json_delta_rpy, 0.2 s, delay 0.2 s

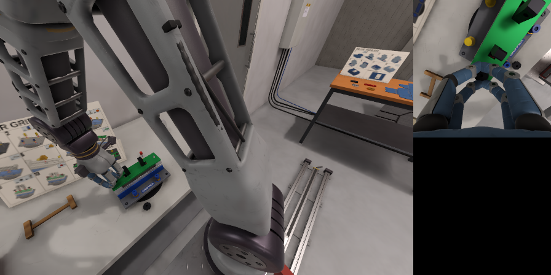R 688 158 121, 4 -1 -100, -85 -53 -3, 0, tips 19 -5 146, 18 2 145, -18 3 145, -18 -3 145. Base. Camera 258 129 564, 51 -54 -66, -73 -69 0

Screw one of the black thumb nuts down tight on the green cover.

{"arm": {"grip": 0.08, "thumb": {"thumb_x": 0.0, "thumb_y": -9.7, "thumb_z": 2.2}, "index": {"index_x": 0.0, "index_y": 11.5, "index_z": 3.4}, "middle": {"middle_x": 0.0, "middle_y": 11.7, "middle_z": 2.6}, "ring": {"ring_x": 0.0, "ring_y": -11.2, "ring_z": 2.7}}}
